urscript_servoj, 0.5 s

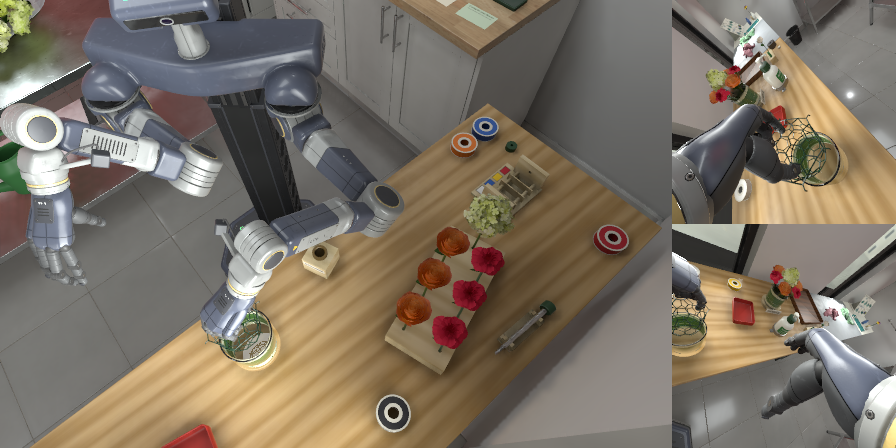R joints -49 99 35 89 -73 -115 -31, 481 -114 1234, 0 0 -100, 100 0 0, 96, tips 15 -12 123, 21 106 124, 4 106 125, -13 107 122, -28 104 102. L joints 38 85 -57 84 82 -84 -2, 553 129 1088, 1 -1 -100, -71 71 -1, 36, tips 16 -12 125, 15 -82 126, 6 -44 70, -10 -41 63, -21 -40 57. Torso joints 549. Base. Camera 776 408 1938, -47 -9 -88, -9 99 -6
servoj([-0.8549, 1.7333, 0.6127, 1.5455, -1.2658, -2.0135, -0.5331]) # right
rq_move(0) # right
set_thumb([0.015, -0.012, 0.123]) # right
set_index([0.021, 0.106, 0.124]) # right
set_middle([0.004, 0.106, 0.125]) # right
set_ring([-0.013, 0.107, 0.122]) # right
set_little([-0.028, 0.104, 0.102]) # right
servoj([0.6573, 1.4900, -0.9990, 1.4698, 1.4355, -1.4716, -0.0393]) # left
rq_move(160) # left
set_thumb([0.016, -0.012, 0.125]) # left
set_index([0.015, -0.082, 0.126]) # left
set_middle([0.006, -0.044, 0.070]) # left
set_ring([-0.010, -0.041, 0.063]) # left
set_little([-0.021, -0.040, 0.057]) # left
set_torso([0.549])
set_base([0.000, 0.000, 0.0000])

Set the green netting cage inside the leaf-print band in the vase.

servoj([0.6920, 1.3491, -1.0694, 1.5352, 1.3402, -1.3956, -0.0618]) # left
rq_move(169) # left
set_thumb([0.016, -0.015, 0.125]) # left
set_index([0.015, -0.080, 0.126]) # left
set_base([0.000, 0.000, -0.0001])
